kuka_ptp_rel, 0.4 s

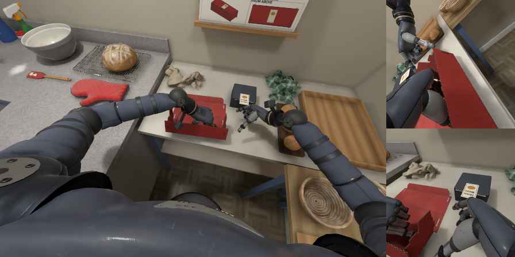R joints 29 41 -43 100 61 -48 43, 530 -104 79, -16 63 -76, 99 12 -11, 72, tips 15 -12 123, 16 105 124, 6 43 74, -10 40 66, -21 39 60. L joints 47 35 -70 96 -107 51 141, 484 50 29, 11 -1 -99, -8 100 -2, 71, tips 15 12 123, 15 -106 124, 6 -44 74, -10 -40 66, -21 -39 59. Torso joints 781. Base. Camera 116 15 636, 49 12 -86, 23 -97 0

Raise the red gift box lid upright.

R: PTP_REL {A1 2.37, A2 -4.39, A3 -3.69, A4 -11.42, A5 9.60, A6 2.78, A7 -14.78}
R: GRIP(71.7)
L: PTP_REL {A1 -2.05, A2 0.94, A3 -0.76, A4 2.85, A5 -7.01, A6 -3.50, A7 2.23}
L: GRIP(70.9)
SET_torso({t1 -0.9})
